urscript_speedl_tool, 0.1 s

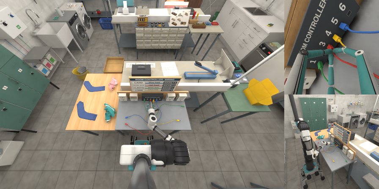R 105 1112 518, 0 41 91, -1 91 -41, 0, tips 0 -3 196, 8 7 198, -6 1 198. Base. Head 0 60. Camera 2020, 0 87 50, 100 0 0

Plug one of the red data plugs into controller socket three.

speedl(in_tool([0.000, 0.005, -0.030, 0.00, 0.00, 0.00]), a=5)
rq_move(217)
set_thumb([0.000, -0.068, 0.011])
set_index([0.071, 0.037, 0.020])
set_middle([-0.074, 0.046, 0.017])
set_base([0.000, 0.000, 0.00])
set_head([0.00, 0.00])
